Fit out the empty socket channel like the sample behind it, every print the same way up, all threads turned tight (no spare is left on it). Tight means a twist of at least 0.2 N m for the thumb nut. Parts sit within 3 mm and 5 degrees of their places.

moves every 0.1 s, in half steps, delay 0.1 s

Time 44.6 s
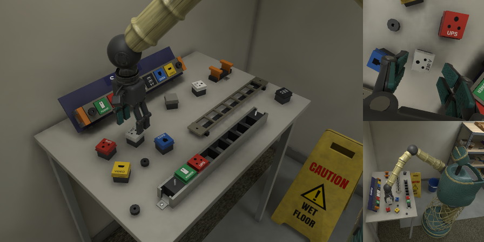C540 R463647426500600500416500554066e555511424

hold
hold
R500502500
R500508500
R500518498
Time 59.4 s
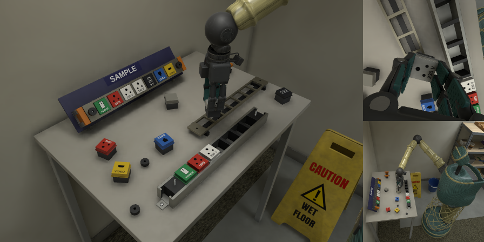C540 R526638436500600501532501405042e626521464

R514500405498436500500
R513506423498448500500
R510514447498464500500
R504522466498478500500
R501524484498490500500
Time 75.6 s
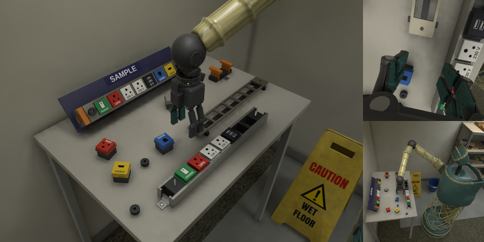C540 R499644420501600500567499426066e594531462

R442514496502504502500e449512485
R464516498502504502500
R482512499500502502500
R494506500
hold
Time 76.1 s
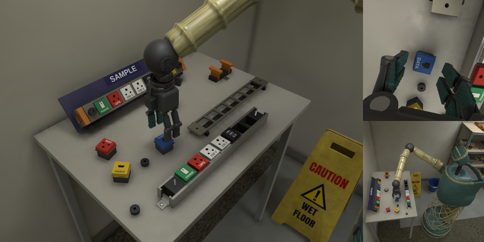C540 R487648419500600500564500424066e586534459

hold
hold
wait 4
R502500500
R502502500
R500510498
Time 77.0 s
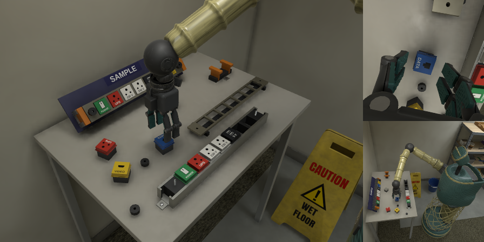C540 R487648419500600500565500424066e586533459

R500520498
R500528498500498500500
R500532496
R500526496500498500500
R500518498
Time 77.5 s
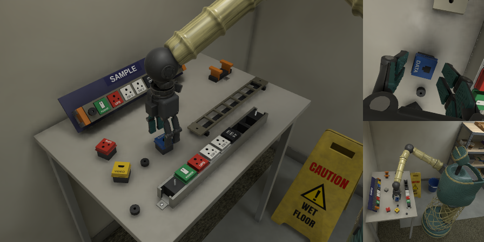C540 R487654419500600500565500424066e583536459

hold
hold
R500500498500500500472
Re504506504
R500500500
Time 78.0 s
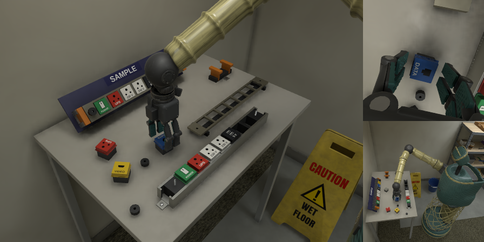C540 R487656418500600500566500425046e583537460

hold
hold
hold
R500492498500500500494
R500482498
R500460500
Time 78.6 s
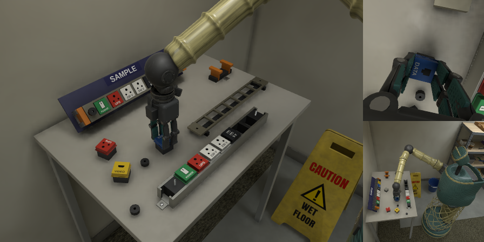C540 R487655418500600500566500425042e584536460

R502442500500502500500e522474499
R506434500500508500500e528470500
R512438503500518500500e528466498
R524454506500536500500e532466498
R538474508500554498500e536468498
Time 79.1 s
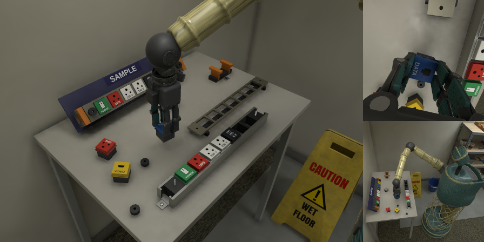C540 R489640419499600500558500418042e591528459

R553490512500574498500e542468499
R561498514500590498500e548466499
R567500516500598498500e552464499
R569500517500602498500e552462495
R571500517500604498500e553460491
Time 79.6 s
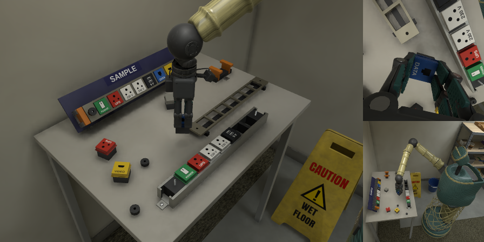C540 R505638423500600500483500401042e604518459

R571500517500604498500e553462489
R571498515500604498500e551460487
R571498515500604498500e549460485
R571498517500604498500e547460481
R569500517500604498500e545460479
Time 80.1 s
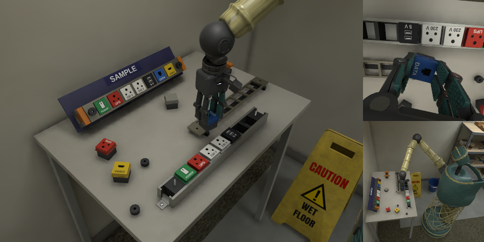C540 R526638428499600500405499468042e619508455

R569500517500604496500e542460477
R567500514500600496500e538458472
R559500514500588498500e532462472
R549502511500576498500e522466475
R538512508500556498500e505478482
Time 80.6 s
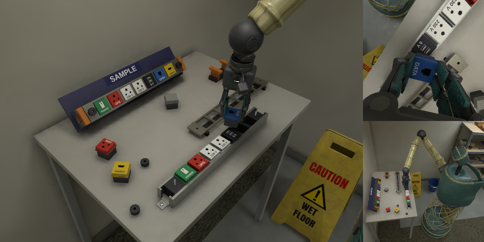C540 R542638432499600500411500546042e629498449

R524522506502536498500e493490491
R512524503500518498500e486498497
R504518500500508500500e486502499
R500510498
R500502498
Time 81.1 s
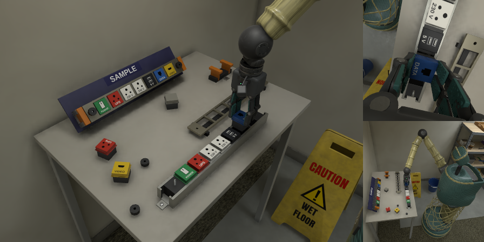C540 R547643433500600500425500566042e627497448

hold
hold
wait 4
R498500500
hold
hold
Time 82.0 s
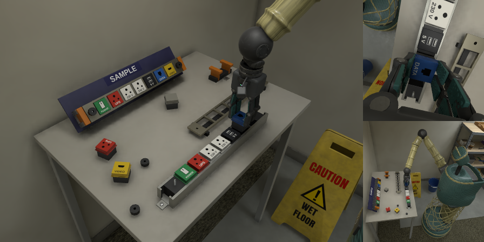C540 R547643433500600500425500566042e627497448

R500498498
R500500498
R502506500
R502508502
R500506502
R500506500
R500508498
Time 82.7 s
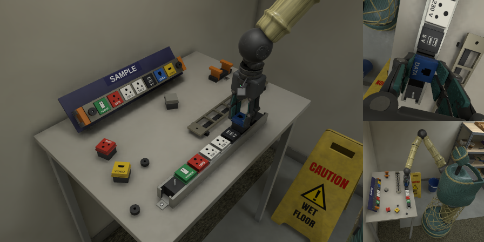C540 R547645434500600500425500566042e625497448

R500510498
R500510498
R500510500
R500510500
R500510500e494506506
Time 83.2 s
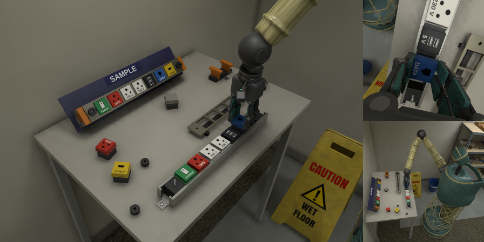C540 R547648434500600500425500566042e623498448

R500510500e494506506
R500510500
R500510500
R500510500
R500510500
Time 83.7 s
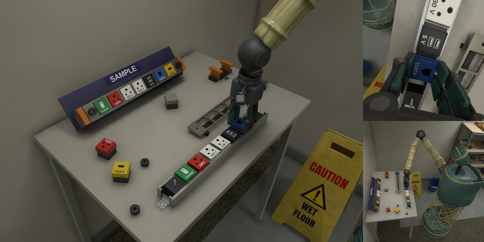C540 R547651434500600500425500566042e621499449

R500510500
R500510500
R500508500
hold
hold
